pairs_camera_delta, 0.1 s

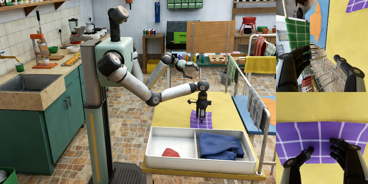R 426 175 1784, 4 92 39, 13 -40 91, 44, tips 0 -31 145, 23 30 146, 0 30 147, -23 30 147. L 421 -145 1999, 87 50 3, -46 78 42, 66, tips 0 42 145, 23 -40 147, 0 -41 147, -23 -41 147. Base. Camera 869, -4 -93 -37

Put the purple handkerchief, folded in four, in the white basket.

R: position x=+0 y=+5 z=+2 thumb thumb_x=+0 thumb_y=+0 thumb_z=+0 index index_x=+0 index_y=-1 index_z=+0 middle middle_x=+0 middle_y=+0 middle_z=+0 ring ring_x=+0 ring_y=+0 ring_z=+0 | L: position x=+0 y=+5 z=+1 rotation rx=+0.0 ry=+0.0 rz=+0.0 grip=+1 thumb thumb_x=+0 thumb_y=+1 thumb_z=+0 index index_x=+0 index_y=+0 index_z=+0 middle middle_x=+0 middle_y=+0 middle_z=+0 ring ring_x=+0 ring_y=+0 ring_z=+0 | base forward=+0 left=+0 turn_left=+0.0
